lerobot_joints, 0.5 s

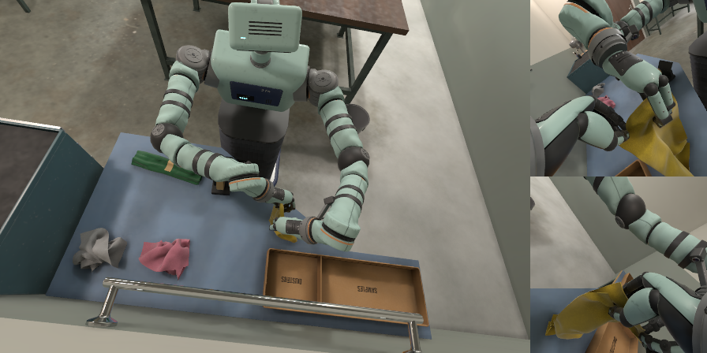R joints 102 26 -54 75 116 -75 -8, 565 136 185, 13 15 -98, -7 99 15, 0, tips 13 36 102, 18 47 105, 4 48 104. L joints 98 44 -40 54 149 -123 -4, 627 138 204, -18 0 -98, -3 100 1, 0, tips 13 -35 103, 17 -47 104, 3 -46 104. Torso joints 119. Base. Camera 810 31 875, -44 5 -90, -11 99 11
{"right_j1.pos": 102.4, "right_j2.pos": 26.0, "right_j3.pos": -53.6, "right_j4.pos": 74.9, "right_j5.pos": 115.5, "right_j6.pos": -74.7, "right_j7.pos": -8.0, "right_grip.pos": 0, "right_thumb_x.pos": 12.7, "right_thumb_y.pos": 35.6, "right_thumb_z.pos": 102.4, "right_index_x.pos": 17.8, "right_index_y.pos": 47.4, "right_index_z.pos": 104.7, "right_middle_x.pos": 3.6, "right_middle_y.pos": 47.8, "right_middle_z.pos": 104.2, "left_j1.pos": 97.7, "left_j2.pos": 43.9, "left_j3.pos": -40.1, "left_j4.pos": 54.4, "left_j5.pos": 149.3, "left_j6.pos": -123.5, "left_j7.pos": -4.4, "left_grip.pos": 0, "left_thumb_x.pos": 13.0, "left_thumb_y.pos": -34.7, "left_thumb_z.pos": 102.7, "left_index_x.pos": 17.2, "left_index_y.pos": -46.8, "left_index_z.pos": 104.3, "left_middle_x.pos": 3.2, "left_middle_y.pos": -46.5, "left_middle_z.pos": 104.1, "t1.pos": 119.1, "forward.pos": 0.0, "left.pos": 0.0, "turn_left.pos": 0.0}

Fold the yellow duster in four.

{"right_j1.pos": 96.0, "right_j2.pos": 34.4, "right_j3.pos": -52.0, "right_j4.pos": 84.1, "right_j5.pos": 116.6, "right_j6.pos": -75.3, "right_j7.pos": -9.2, "right_grip.pos": 0, "right_thumb_x.pos": 13.3, "right_thumb_y.pos": 40.6, "right_thumb_z.pos": 100.5, "right_index_x.pos": 17.5, "right_index_y.pos": 43.2, "right_index_z.pos": 103.3, "right_middle_x.pos": 3.6, "right_middle_y.pos": 46.5, "right_middle_z.pos": 103.5, "left_j1.pos": 97.2, "left_j2.pos": 37.9, "left_j3.pos": -40.5, "left_j4.pos": 55.4, "left_j5.pos": 142.2, "left_j6.pos": -116.7, "left_j7.pos": -4.8, "left_grip.pos": 0, "left_thumb_x.pos": 14.2, "left_thumb_y.pos": -40.6, "left_thumb_z.pos": 100.7, "left_index_x.pos": 17.6, "left_index_y.pos": -42.7, "left_index_z.pos": 102.9, "left_middle_x.pos": 3.3, "left_middle_y.pos": -45.8, "left_middle_z.pos": 104.0, "t1.pos": 119.1, "forward.pos": 0.0, "left.pos": 0.0, "turn_left.pos": 0.0}
